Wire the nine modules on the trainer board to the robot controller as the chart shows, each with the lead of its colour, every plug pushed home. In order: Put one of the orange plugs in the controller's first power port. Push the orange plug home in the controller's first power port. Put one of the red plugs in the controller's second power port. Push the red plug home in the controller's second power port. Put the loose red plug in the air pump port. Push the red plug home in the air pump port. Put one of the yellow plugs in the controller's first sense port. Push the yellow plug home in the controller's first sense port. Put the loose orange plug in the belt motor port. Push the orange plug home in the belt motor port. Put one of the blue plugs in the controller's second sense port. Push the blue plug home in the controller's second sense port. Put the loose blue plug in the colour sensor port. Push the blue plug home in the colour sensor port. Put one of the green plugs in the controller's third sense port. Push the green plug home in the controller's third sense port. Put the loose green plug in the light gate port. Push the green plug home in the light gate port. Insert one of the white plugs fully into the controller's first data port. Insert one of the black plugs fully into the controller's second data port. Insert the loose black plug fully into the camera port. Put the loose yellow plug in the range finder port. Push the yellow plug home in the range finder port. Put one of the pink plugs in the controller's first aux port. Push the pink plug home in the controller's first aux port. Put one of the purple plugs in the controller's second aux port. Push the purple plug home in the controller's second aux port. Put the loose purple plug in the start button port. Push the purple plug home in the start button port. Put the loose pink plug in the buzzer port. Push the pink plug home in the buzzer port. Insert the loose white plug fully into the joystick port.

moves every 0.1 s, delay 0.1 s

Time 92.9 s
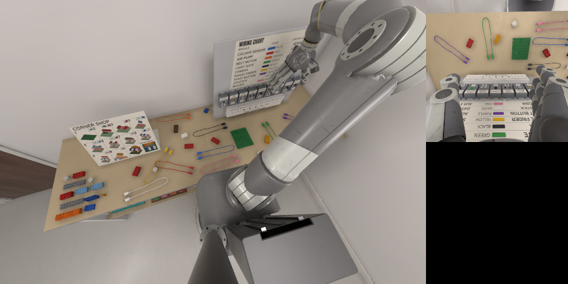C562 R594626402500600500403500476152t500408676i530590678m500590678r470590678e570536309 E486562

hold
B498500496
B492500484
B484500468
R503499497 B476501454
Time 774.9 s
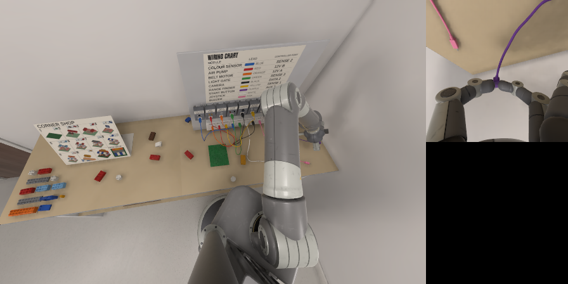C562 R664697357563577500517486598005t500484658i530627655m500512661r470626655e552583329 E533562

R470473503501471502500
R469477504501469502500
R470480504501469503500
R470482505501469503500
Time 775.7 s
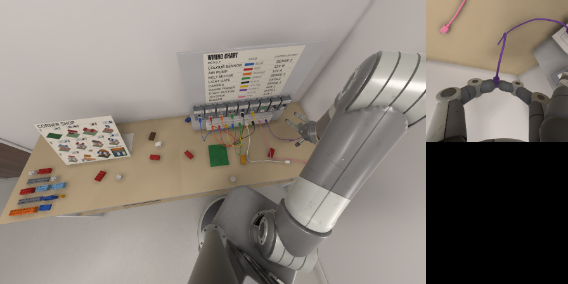C562 R637679361536580548436483575005t500484658i530627655m500512661r470626655e570541296 E533562

R481489503500480503500e526490470
R483490503500481503500e527493471
R484491504500482503500e527495473
R481493506500482502500
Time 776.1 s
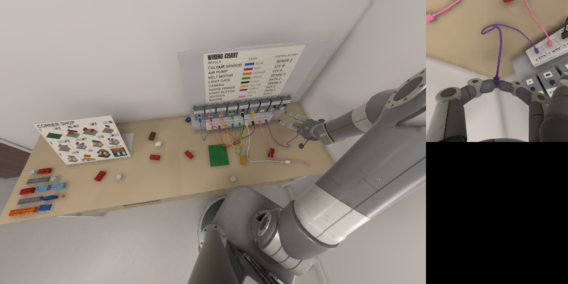C562 R627673363518580557417481553005t500484658i530627655m500512661r470626655e579536283 E533562

R478496509499481502500e510501493
R474498512499479502500e503503503
R465502518499477502500
R457506524499474502500
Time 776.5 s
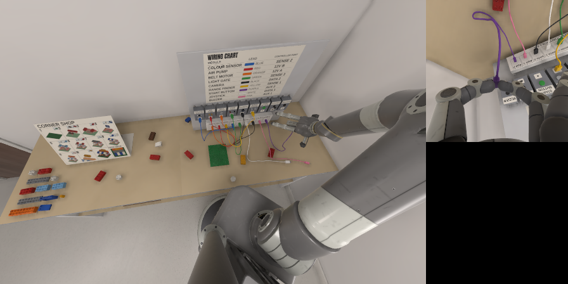C562 R615672368498581559405480525005t500484658i530627655m500512661r470626655e584535279 E533562

R452510529499473502500
R452512530498475502500
R458513529499479502500
R467513527499484501500
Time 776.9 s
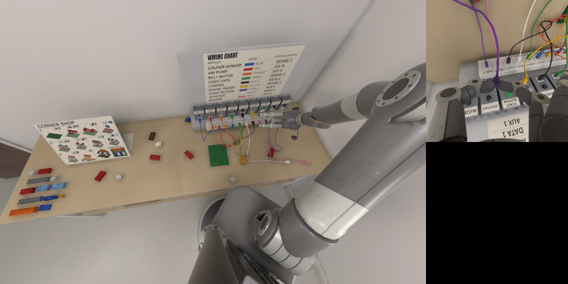C562 R593676380474582551403478487005t500484658i530627655m500512661r470626655e583541289 E533562

R478514525500490501500
R487515523500495501500
R494514519500498500500
R497512516
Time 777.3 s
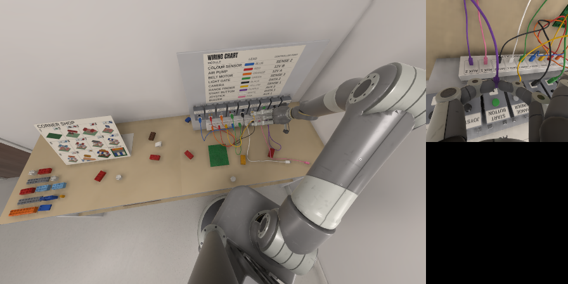C562 R584683391466582546406476474005t500484658i530627655m500512661r470626655e583549299 E533562

R498508511
R500505507
R500502504
R500501501
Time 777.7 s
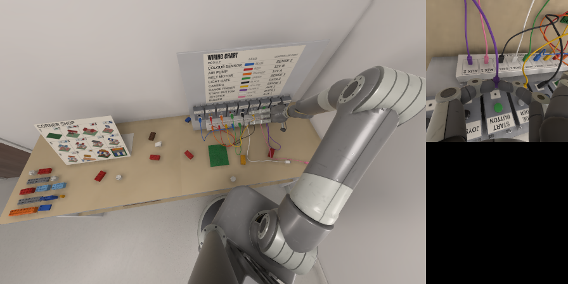C562 R584686395466582546406476474005t500484658i530627655m500512661r470626655e583554304 E533562

hold
hold
R499497502501500500500
R497494505501499500500
R497493506
